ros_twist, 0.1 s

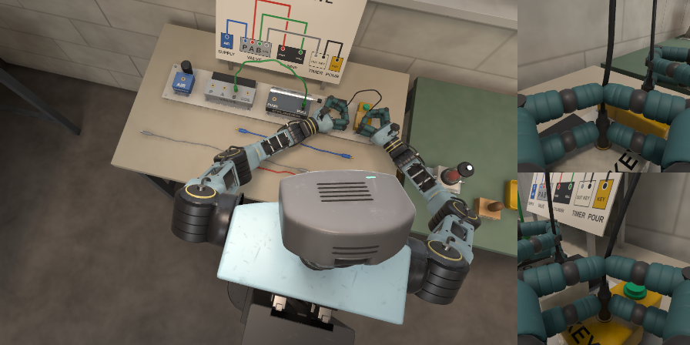R 594 -146 82, 67 74 0, 74 -67 0, 0, tips 19 -5 109, 19 7 109, -19 11 108, -19 -10 108. L 595 -84 81, 67 -75 0, -75 -67 -1, 0, tips 19 6 108, 19 -7 108, -19 -11 108, -19 10 108. Base. Camera 2 93 1136, 27 6 -96, 24 -97 0

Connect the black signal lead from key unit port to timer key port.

right_twist: {linear: {x: 0.000, y: 0.000, z: 0.000}, angular: {x: 0.00, y: 0.00, z: 0.00}}
right_gripper: {position: 0.000}
right_thumb: {thumb_x: 0.000, thumb_y: -0.024, thumb_z: 0.008}
right_index: {index_x: 0.000, index_y: 0.027, index_z: 0.013}
right_middle: {middle_x: 0.000, middle_y: 0.012, middle_z: 0.007}
right_ring: {ring_x: 0.000, ring_y: -0.020, ring_z: 0.007}
left_twist: {linear: {x: 0.000, y: 0.000, z: 0.000}, angular: {x: 0.00, y: 0.00, z: 0.00}}
left_gripper: {position: 0.000}
left_thumb: {thumb_x: 0.000, thumb_y: 0.028, thumb_z: 0.016}
left_index: {index_x: 0.000, index_y: -0.023, index_z: 0.018}
left_middle: {middle_x: 0.000, middle_y: -0.019, middle_z: 0.014}
left_ring: {ring_x: 0.000, ring_y: 0.016, ring_z: 0.021}
cmd_vel: {linear: {x: 0.000, y: 0.000}, angular: {z: 0.00}}
